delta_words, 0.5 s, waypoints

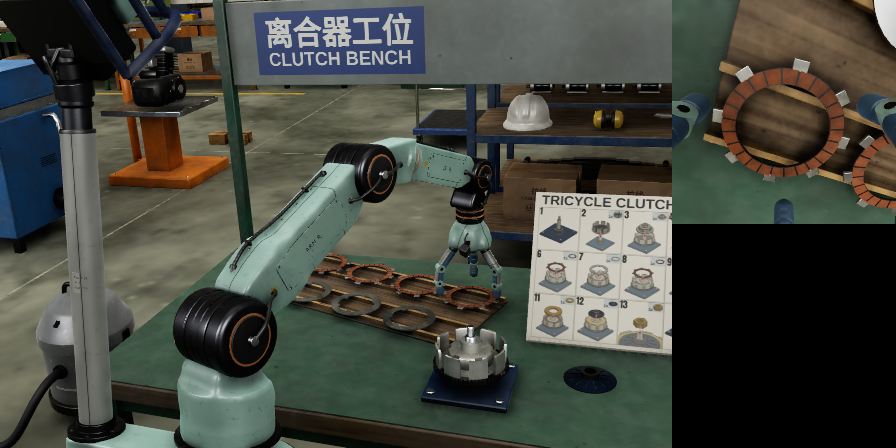R 246 723 1549, -1 100 0, -70 0 72, 121, tips 0 -69 147, 59 34 147, -59 34 146. Base. Camera 772, -2 34 94, 100 7 0

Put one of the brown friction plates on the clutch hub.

R left 3 down 26 near 3 ccw 1 open 1t500499500i500500500m500500500 B500500500
